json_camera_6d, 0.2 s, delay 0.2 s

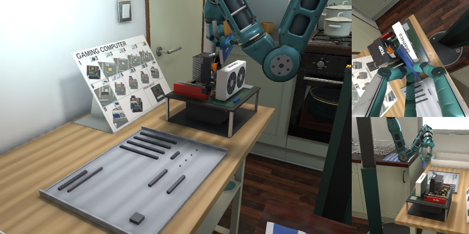R 146 -231 957, 21 69 69, 2 70 -71, 2, tips 0 -6 149, 13 8 151, -6 3 150. Base. Camera 488, 0 -91 -41
{"arm": {"position": [0.146, -0.231, 0.957], "rotation": [0.978, -0.162, -0.130, 0.021, 0.701, -0.713], "gripper": 0.002, "thumb": [0.000, -0.006, 0.149], "index": [0.013, 0.008, 0.151], "middle": [-0.006, 0.003, 0.150]}, "base": [0.000, 0.000, 0.000]}

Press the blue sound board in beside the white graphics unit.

{"arm": {"position": [0.220, -0.206, 1.000], "rotation": [0.973, -0.178, -0.150, -0.017, 0.590, -0.807], "gripper": 0.034, "thumb": [0.000, 0.018, 0.131], "index": [-0.025, -0.014, 0.118], "middle": [0.026, -0.015, 0.118]}, "base": [0.000, 0.000, 0.000]}
